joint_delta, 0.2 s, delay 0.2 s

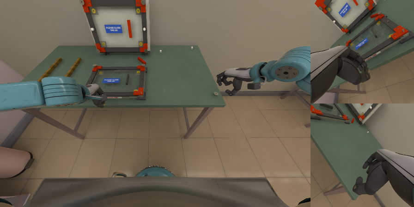R joints 62 75 -51 120 67 -63 26, 493 -317 140, 0 0 -100, 95 31 0, 19, tips 17 24 106, 17 71 108, 6 44 74. L joints 93 64 -96 138 42 -85 93, 442 252 104, 0 0 -100, -97 -26 0, 17, tips 15 -30 124, 24 -64 125, 6 -62 126. Torso joints 257. Base. Head 0 55. Camera 160 0 500, 57 0 -82, 0 -100 0

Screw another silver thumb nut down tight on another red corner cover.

R500500500500500500500501t500500500i500501500m500500500 L499539506457508557440486t501488497i499506498m500506497 B500500500 E501500
